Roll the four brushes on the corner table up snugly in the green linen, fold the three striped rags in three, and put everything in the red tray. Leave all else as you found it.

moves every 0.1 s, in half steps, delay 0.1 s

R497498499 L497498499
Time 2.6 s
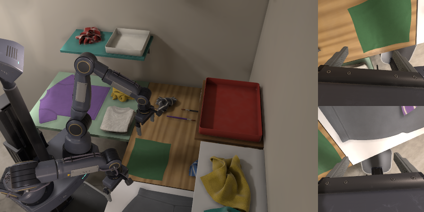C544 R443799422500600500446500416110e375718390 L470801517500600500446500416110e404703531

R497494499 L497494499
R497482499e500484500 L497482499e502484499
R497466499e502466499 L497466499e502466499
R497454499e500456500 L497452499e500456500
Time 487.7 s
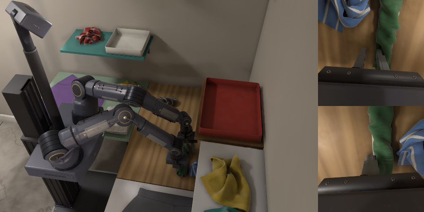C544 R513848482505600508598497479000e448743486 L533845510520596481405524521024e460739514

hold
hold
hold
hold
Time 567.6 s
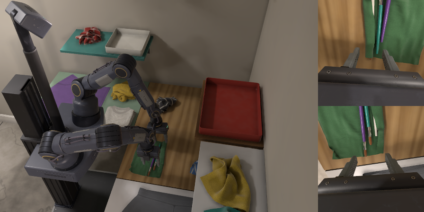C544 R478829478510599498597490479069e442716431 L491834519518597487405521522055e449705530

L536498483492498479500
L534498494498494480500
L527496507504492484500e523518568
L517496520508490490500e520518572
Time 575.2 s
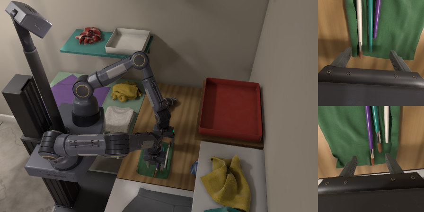C544 R483841478502600500598498479061e449729433 L496841524502600500402502521085e464726569

R492500451498500501460 L523500542500500500460
R491506459499500503471 L513506537501500502460
R493512465501500502475 L509512534501500502461
R492518472501500502500 L504518526501500502500e503522517
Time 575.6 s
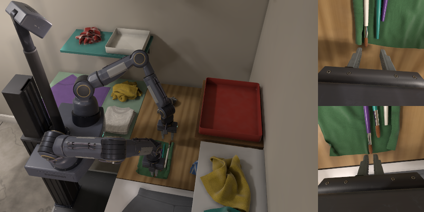C544 R482842469501600499598499479004e446728426 L500842533501600500402501521036e463728575

R495520480 L502520520501500502500
R497520490e504522491 L501518509
R498516497 L499516503
R498512501 L496512498
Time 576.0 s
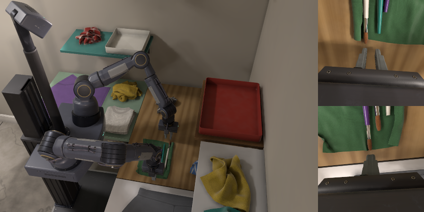C544 R481846465500600500598500479000e446731423 L501846536500600500402500521019e463732578

R499508503500500500500 L498508497
R500504504 L497502495
R499500505 L496500493
R500498507 L497498490
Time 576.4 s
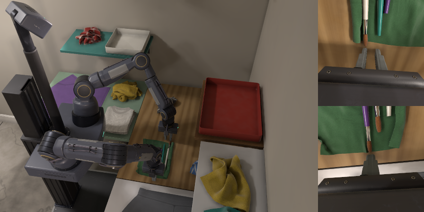C544 R481848466500600500598500479000e447733423 L501848535500600500402500521019e464733577

R501498509 L495498489
R502498511 L497498488
R500498512 L496500486
R500500512 L495500484
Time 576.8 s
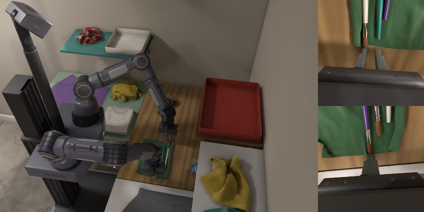C544 R482847468500600500598500479000e447733425 L500848533500600500402500521019e464733575

R500500512 L494498483
R501498513 L495498484
R501498513 L495498484
R501500513 L495498484
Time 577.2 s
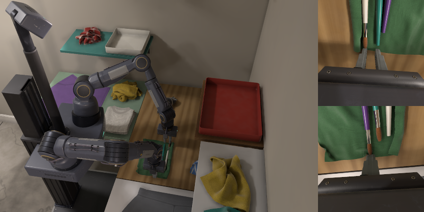C544 R482847471500600500598500479000e448733427 L500848530500600500402500521019e465733573

R501500513 L495498484
R500498512 L496500486
R502498511 L496498486
R501498509 L497498488
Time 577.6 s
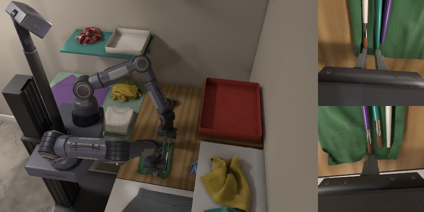C544 R483848473500600500598500479000e449734429 L499848527500600500402500521019e466733571

R500500507 L497498490
R499500505 L496500493
R499498503
R498496497 L500496504
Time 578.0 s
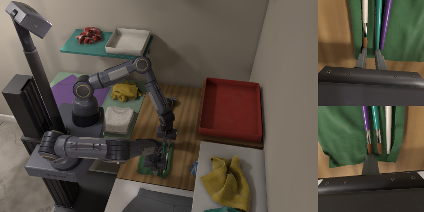C544 R483848475500600500598500479000e450734430 L499848525500600500402500521019e466733569

R498494492 L502494511
R495492489 L502492515
R497490488500500500513 L501488513500500500507
R502484492 L501482509
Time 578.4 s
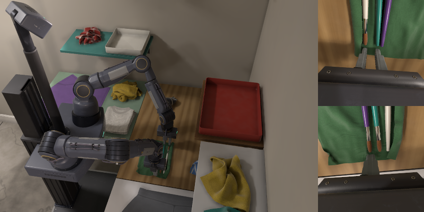C544 R483846473500600500598500479000e449733429 L499847527500600500402500521019e466733571

R510478497500500500527 L501478502500500500514
R520474498 L502474499
R527470498500500500518 L505470497500500500521
R528470497 L505470497
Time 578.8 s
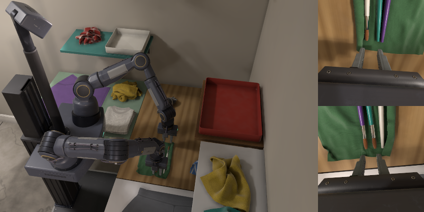C544 R486842472500600500598500479034e448731428 L500842528500600500402500521037e464730572

R524474497 L503474498
R513486499
L500494500
R497498499
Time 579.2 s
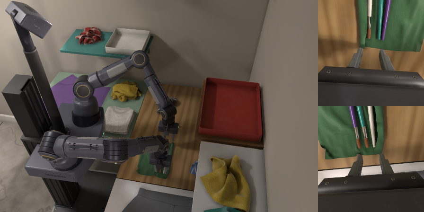C544 R491838472500600500598500479040e448731427 L501838527500600500402500521040e463727572

L497498499
R494500501500500500490 L496500498500500500496
R474504518500500496500 L497500483501500502500
R451506539498500492480 L495502465501500506492
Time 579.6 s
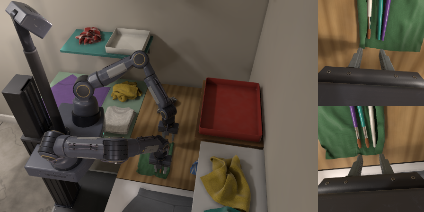C544 R490838472500600500598500479040e448730427 L501838527500600500402500521040e463727572

R440506548498500489500e502476534 L495504456502500508500
R440506548498500489487 L495506456501500509489e516528472
R442508547499500491500 L496504458502500508500e514528473
R438508549498500492490 L496504458502500508496
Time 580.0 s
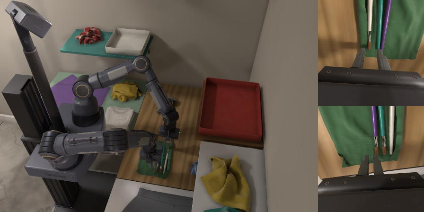C544 R478840482507600498598492479010e448725434 L500839518494600501402494521029e466731566

R438508549498500492500 L495504456501500506500
R441508545498500492500 L494504459501500506500
R464512529 L497506476500500504500
R486514511501500497500 L499510491
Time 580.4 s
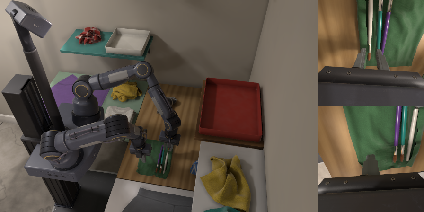C544 R466842492513599497597487480000e448720448 L500840509489599503403488521025e468735560

R499516503 L497512499
R499516503 L497512499
R499518503 L498512501
R498516501 L498512501
